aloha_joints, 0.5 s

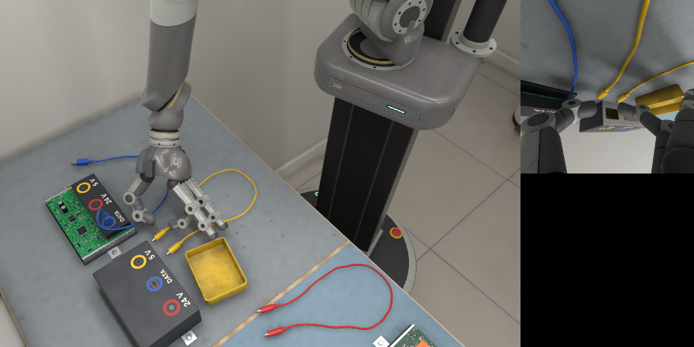R joints 35 50 -12 119 -70 -51 -47, 516 -238 884, 55 27 -79, -31 94 10, 31, tips 0 -28 158, 30 125 157, 0 26 160, -30 125 157. Torso joints 875. Camera 848 218 1701, -54 -34 -77, -54 84 1
[0.611, 0.880, -0.204, 2.078, -1.214, -0.885, -0.818, 0.21, 0.000, -0.028, 0.158, 0.030, 0.125, 0.157, 0.000, 0.026, 0.160, -0.030, 0.125, 0.157, 0.875]

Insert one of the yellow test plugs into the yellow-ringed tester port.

[0.607, 0.950, -0.204, 2.055, -1.131, -0.896, -0.872, 0.21, 0.000, -0.028, 0.158, 0.030, 0.124, 0.157, 0.000, 0.027, 0.160, -0.030, 0.125, 0.157, 0.874]
